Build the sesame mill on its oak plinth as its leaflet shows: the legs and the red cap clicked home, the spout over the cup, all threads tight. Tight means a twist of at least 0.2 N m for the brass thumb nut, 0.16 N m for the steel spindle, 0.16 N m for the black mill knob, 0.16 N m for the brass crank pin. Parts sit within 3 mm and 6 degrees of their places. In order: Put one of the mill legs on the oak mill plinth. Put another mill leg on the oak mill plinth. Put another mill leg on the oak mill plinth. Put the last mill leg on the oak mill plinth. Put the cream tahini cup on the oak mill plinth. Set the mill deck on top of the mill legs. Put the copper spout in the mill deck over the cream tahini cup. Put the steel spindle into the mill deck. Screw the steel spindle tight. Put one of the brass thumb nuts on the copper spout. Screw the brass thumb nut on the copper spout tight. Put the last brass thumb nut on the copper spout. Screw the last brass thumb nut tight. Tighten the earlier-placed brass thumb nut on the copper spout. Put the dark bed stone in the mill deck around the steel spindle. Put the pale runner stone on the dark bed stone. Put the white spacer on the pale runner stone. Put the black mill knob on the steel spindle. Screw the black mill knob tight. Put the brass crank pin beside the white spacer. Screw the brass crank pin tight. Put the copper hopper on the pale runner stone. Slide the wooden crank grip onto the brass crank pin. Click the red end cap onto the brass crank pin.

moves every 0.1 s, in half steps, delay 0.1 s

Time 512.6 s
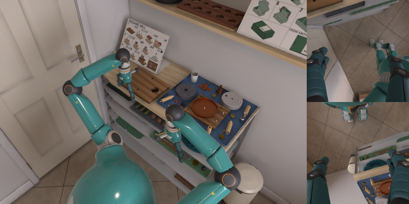C547 R517730401500600500449500586126t500425646i512574647m488574647e564701351 L461724487500600501552501415126t500575645i512426647m488426647e398700465

hold
R500494500e501506510 L498494500e501502508
R498480498e502512524 L498480498e499498518
R496464498502500498500e497496522 L498464498502500498500e495480516
R496450498e490466507 L496450498e495462508
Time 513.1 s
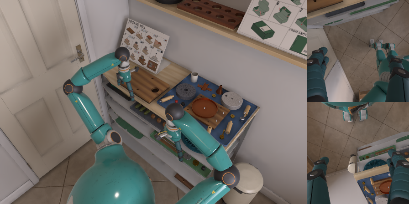C547 R517727401500600500449500586126t500425646i512574647m488574647e565702353 L461721486500600501552500415126t500575645i512426647m488426647e398700467

R496440496500500498500e484448495 L496442496500500498500e498454506
R498444498500500498500e483448491 L496444496e498454504
R498456500e485454489 L498454498502500500500e494456506
R498456500e485454485 L498456500502500500500e494456506
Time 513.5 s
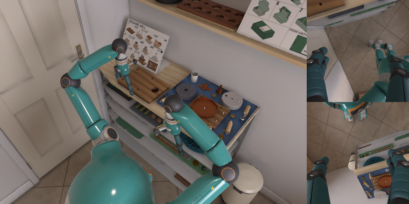C547 R516714400502600501449500586126t500425646i512574647m488574647e561693353 L460709486502600501552500415126t500575645i512426647m488426647e397691468

R498458498e483456483 L500458500e496456506
R500460498e483460481 L500460500e498458506
R504466502e481466481 L504466502e498456502
R508478503500500502500e481472477 L506478504498500502500e495444488
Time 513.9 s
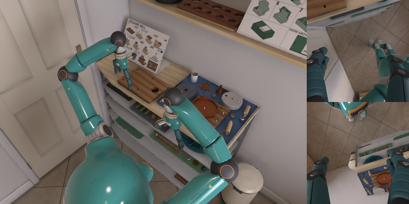C547 R516705400502600501449500586126t500425646i512574647m488574647e558684350 L459700486502600502552501415126t500575645i512426647m488426647e396681469

R510498505498500504500e489490483 L510496507e499454486
R508508503 L508506505498500502500e504480494
hold
hold
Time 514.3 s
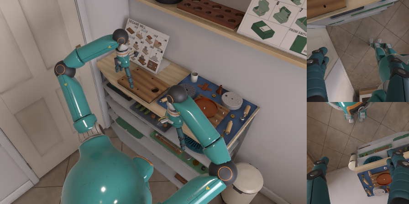C547 R518705401500600499449500586126t500425646i512574647m488574647e555681346 L461699487499600500552501415126t500575645i512426647m488426647e396672467

hold
R496496498
hold
L502500500
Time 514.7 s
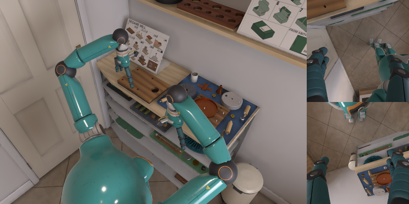C547 R517704401500600500449500586126t500425646i512574647m488574647e556681346 L461699487500600501552501415126t500575645i512426647m488426647e396673467

hold
hold
hold
hold
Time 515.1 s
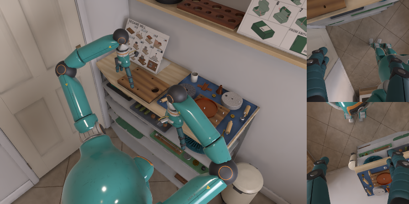C547 R518704401500600500449500586126t500425646i512574647m488574647e556681347 L461699487500600501552501415126t500575645i512426647m488426647e397673467

L498500500
L498504500
L496512500502502500500e494504500
L496520500e490504499
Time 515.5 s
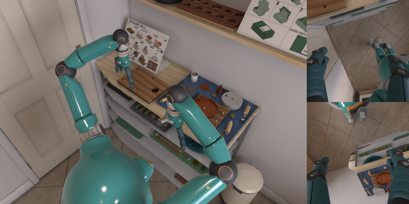C547 R518704401500600500449500586126t500425646i512574647m488574647e555681347 L461699487500600501552501414126t500575645i512426647m488426647e396673468

L494526498502504502500e488508499
L494534496502506502500e486512501
L496542496502508502500e484516503
L495546492502508500500e480518503
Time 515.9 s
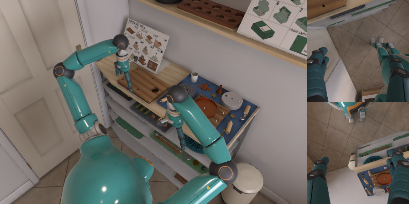C547 R518705401500600500449500586126t500425646i512574647m488574647e556681347 L460706486499600502549503413126t500575645i512426647m488426647e394675467

L495552488500510500500e480520505
L499554486500512500500e482522505
L501556482500516500500e486522507
L502558476498516500500e489524509
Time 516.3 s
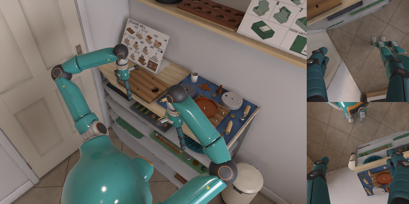C547 R517704401500600500449500586126t500425646i512574647m488574647e555681346 L459718484499600503541503409126t500575645i512426647m488426647e390679468

L504552472498516500500e488520507
L504552470498516500500e493520508
L504548470498518498500e495520508
L504540472498516498500e495518508
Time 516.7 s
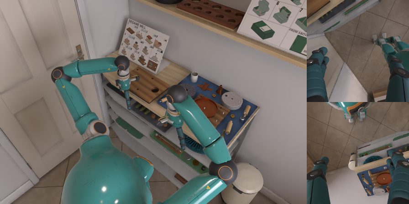C547 R518704401500600500449500586126t500425646i512574647m488574647e556681347 L460729478499600502530502405126t500575645i512426647m488426647e388684470

L504534474498514500500e499514508
L505528478498512500500e500510506
L503520482498508500500e500508504
L501510488498504498500
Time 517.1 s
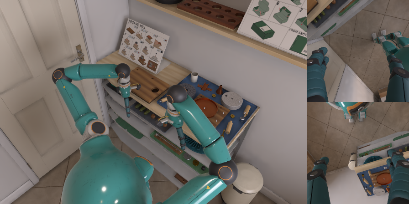C547 R518704401500600500449500586126t500425646i512574647m488574647e556681347 L461736473500600501520501402126t500575645i512426647m488426647e387687472

hold
hold
hold
R507506486500510500500t500502500i500498500m500498500e507490478
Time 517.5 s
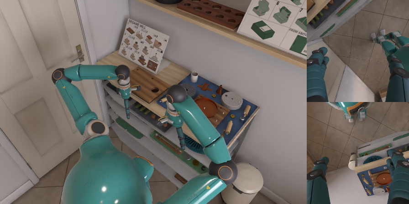C547 R517704401500600500449500586126t500425646i512574647m488574647e555681347 L461737471500600500519500402126t500575645i512426647m488426647e387687472

R516514467500522498500t500511500i500489500m500489500e515480449
R528526440500538498500t500512500i500488500m500488500e522472412
R539538417498552498500t500511500i500489500m500489500e529484392
R548544403498562498500t500508499i500490499m500490499e533504384
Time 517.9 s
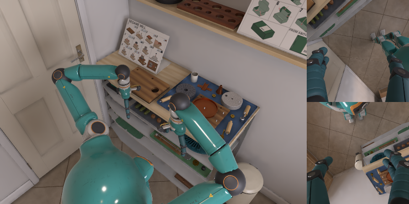C547 R522709392502600500468501595110t500436646i512563647m488563647e558677336 L461737472500600500519500402126t500575645i512426647m488426647e387687472

R550546399498566498500t500506500i500489500m500489500e526512380
R550546397498566498500t500505500i500489500m500489500
R550544397498566498500t500506500i500488500m500488500
R550546397496568498500t500507500i500489500m500489500
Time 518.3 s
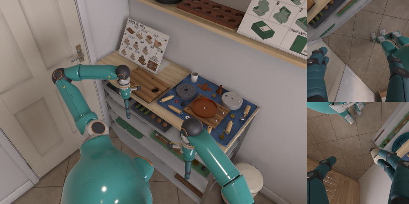C547 R533718370503600498515502599091t500443646i512551647m488551647e564679310 L461737472500600500519500402126t500575645i512426647m488426647e387687472

R550546399496566498500t500508500i500489500m500489500e484522377
R550546399496566498500t500508500i500488500m500488500e472522376
R550546399496566498500t500509500i500488500m500488500e462526378
R550546397494566500500t500509500i500488500m500488500e451524387
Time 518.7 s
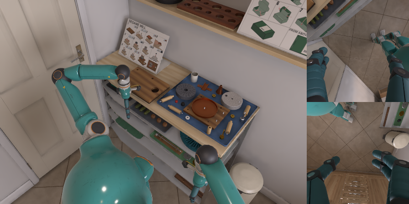C547 R543729348502600495561503579069t500452646i512538647m488538647e561684283 L461737472500600500519500402126t500575645i512426647m488426647e387687472

R550544397494566500500t500509500i500488500m500488500
R550546399496566498500t500510500i500495500m500495500
R552546399496566498500t500512500i500495500m500495500
R552546397496566500500t500512500i500497500m500497500
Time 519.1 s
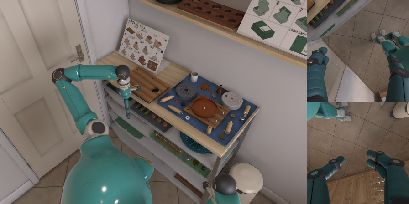C547 R554739326498600492591505540047t500463646i512527647m488527647e548690259 L461737471501600500519500402126t500575645i512426647m488426647e387687472

R550546397496566500500t500503499i500497499m500497499
R550546397496566500500t500511497i500489497m500489497
R550544399496566500500t500503499i500498499m500498499
R552546399496566500500t500512497i500493498m500493498
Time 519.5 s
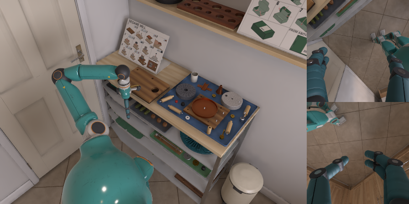C547 R564749304492599492599507492030t500473644i512520645m488520645e532692245 L461737471500600500519500402126t500575645i512426647m488426647e387687472

R552546399496566502500t500500501i500505501m500505501
R548544401496562502500
R544540409498558500500i500505502m500505502
R534530430498544500500t500498501
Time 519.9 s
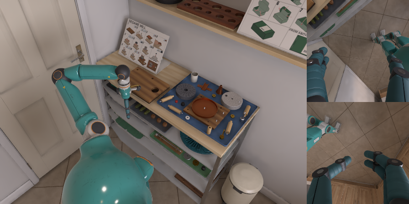C547 R575758282486599495584509446029t500476645i512522646m488522646e523691241 L461737471500600500519500402126t500575645i512426647m488426647e387687472

R521520457498528500500
R511510481500514498500
R504502496500504498500
R500498500
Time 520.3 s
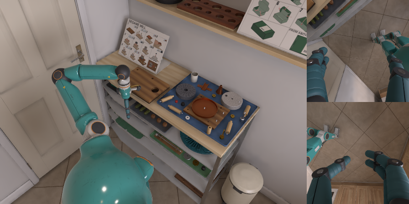C547 R579762274486599497572508431032t500475645i512524647m488524647e522691241 L461737471500600500519500402126t500575645i512426647m488426647e387687472

hold
hold
B502500504
B506501512
B511502522
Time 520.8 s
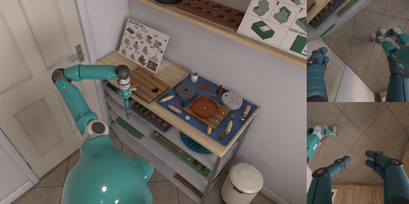C547 R579762274486599497573508432032t500475645i512524647m488524647e523691241 L461737471500600500519500402126t500575645i512426647m488426647e387687472

B515503530
B519504538
B522504546
B526505554
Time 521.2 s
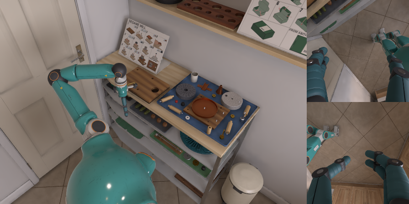C547 R591762289486599496578508438032t500475645i512524647m488524647e537691251 L456737476500600500527500404126t500575645i512426647m488426647e382687470

B529506560
B532507566
B534508571
B536508575
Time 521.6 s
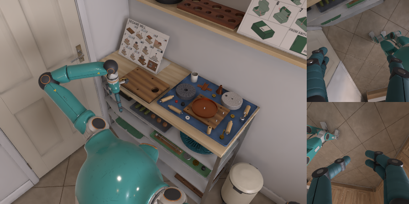C547 R609762323487599493588508453032t500475645i512524647m488524647e563691276 L444737482500600500544500410126t500575645i512426647m488426647e372687463

B538509579
B539509581
B540509583
B540509583
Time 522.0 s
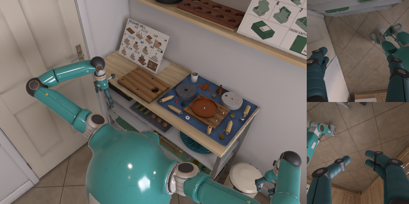C547 R625762371489599491596508475032t500475645i512524647m488524647e591691315 L427737488500600500563500423126t500575645i512426647m488426647e361687453

B540509583
B540509582
B539509580
B537509576
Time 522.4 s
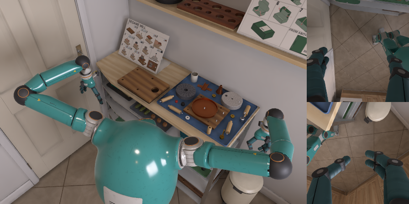C547 R628762425492599488600508499032t500475645i512524647m488524647e609691363 L408737490500600500580500441126t500575645i512426647m488426647e353687440

B534508572
B532507567
B529506561
R500500498500500500500 B527505555
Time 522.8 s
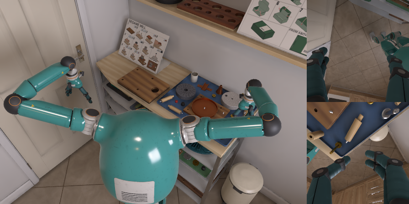C547 R620762473495599487597508521032t500475645i512524647m488524647e615691407 L390737488500600500591500460126t500575645i512426647m488426647e348687426

B523505548
B519504540
B515503531
B512502523
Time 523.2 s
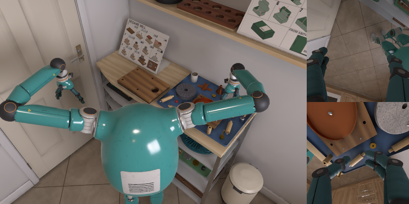C547 R609762503497599486593508535032t500475645i512524647m488524647e614691437 L380737484500600500596500473126t500575645i512426647m488426647e346687417

B507501515
hold
hold
hold
